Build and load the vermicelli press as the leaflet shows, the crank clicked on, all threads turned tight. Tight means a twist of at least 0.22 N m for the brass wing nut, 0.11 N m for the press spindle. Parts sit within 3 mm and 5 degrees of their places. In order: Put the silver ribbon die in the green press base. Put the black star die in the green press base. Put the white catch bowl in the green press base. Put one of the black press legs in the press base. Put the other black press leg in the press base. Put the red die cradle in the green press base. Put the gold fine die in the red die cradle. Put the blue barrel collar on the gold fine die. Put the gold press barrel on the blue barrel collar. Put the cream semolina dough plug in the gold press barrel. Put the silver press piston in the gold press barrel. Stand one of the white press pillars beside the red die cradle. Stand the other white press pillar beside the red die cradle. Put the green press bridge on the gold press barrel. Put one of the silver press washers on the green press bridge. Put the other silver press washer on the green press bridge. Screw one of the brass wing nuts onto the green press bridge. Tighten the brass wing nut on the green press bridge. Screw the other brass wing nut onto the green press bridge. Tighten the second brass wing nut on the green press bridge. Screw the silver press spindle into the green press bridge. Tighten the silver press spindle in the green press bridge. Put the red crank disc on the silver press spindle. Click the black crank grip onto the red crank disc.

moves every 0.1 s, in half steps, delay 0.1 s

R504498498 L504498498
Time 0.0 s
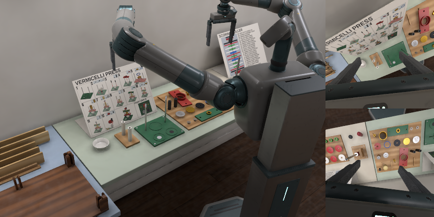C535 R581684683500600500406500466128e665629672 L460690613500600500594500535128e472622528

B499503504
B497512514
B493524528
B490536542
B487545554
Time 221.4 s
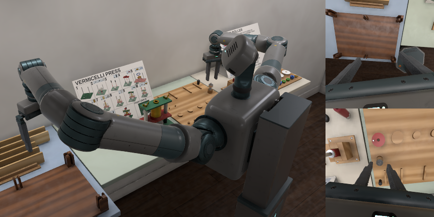C535 R578746693500600500408500461047e649671646 L404690470500600500563500577128e457622403

hold
R501514499
R501530499e492498503
R503548500
R503556500
R503554497
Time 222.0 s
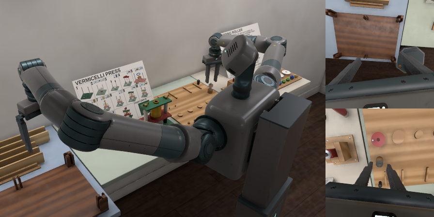C535 R578751693500600500408500461047e649672647 L404690470500600500563500577128e457622403

R503542497
R501524499
hold
hold
R501498499500500500468
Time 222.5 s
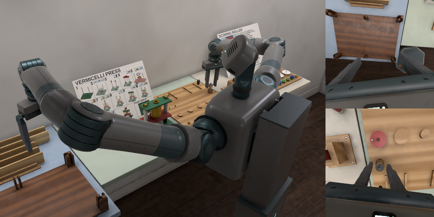C535 R578759693500600500408500461047e648673647 L404690470500600500563500577128e457622403

R501498499
hold
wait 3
R501482499
R500462497
R495438493500498500500
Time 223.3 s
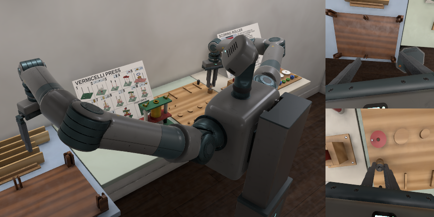C535 R578759693500600500408500461027e648673647 L404690470500600500563500577128e457622403

R488422484500496500500
R468422460500486500500
R446430437500476500500
R427440417500468500500e469474510
R418444406500464500500e458470513
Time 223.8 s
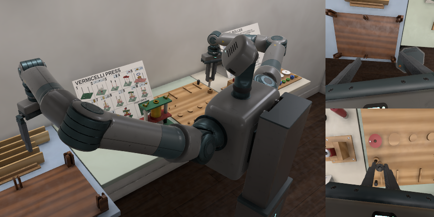C535 R574745688500600500410500455027e648671647 L404690470500600500563500577128e457622403

R413446399500462500500e452464513
R413446396499462501500e447464514
R413446396497462500500e438460514
R413446396497462500500
R413448396497460500500
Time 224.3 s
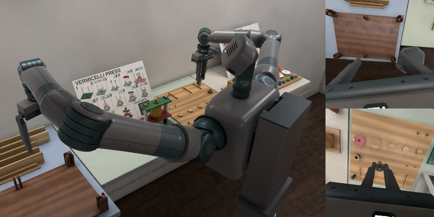C535 R556734669500600501425500434027e639664649 L404690470500600500563500577128e457622403

R413448396500460500500
R415448398500462500500e414454508
R413448399500462500500e407450504
R413446399499462501500e402450500
R412448398499462501500e398452496
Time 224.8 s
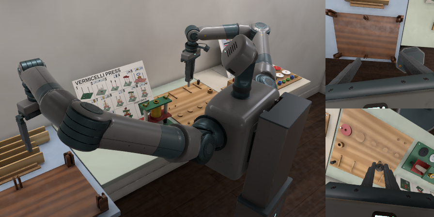C535 R538724648500600501446501416027e623655651 L404690470500600500563500577128e457622403

R413448396499462501500e393454492
R415448398499462501500e390454487
R415450398499462501500e390454481
R412454398499462501500e384458476
R410464396500460500500e380466471
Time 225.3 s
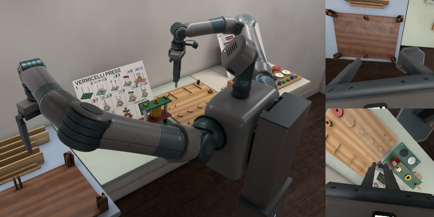C535 R519713627500600500471500404027e602645650 L404690470500600500563500577128e457622403

R410478396500460500500e377476469
R415500401499462501500e381486467
R422516407499466501500
R441528428499474501500
R461530451499480501500
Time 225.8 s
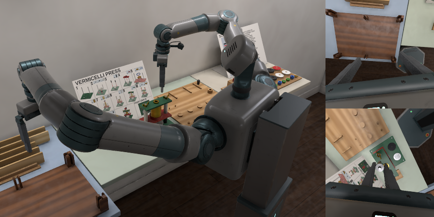C535 R501710607501600500498500400027e578639643 L403690469500600500563500577128e457622402

R480522474
R492512488
hold
hold
hold
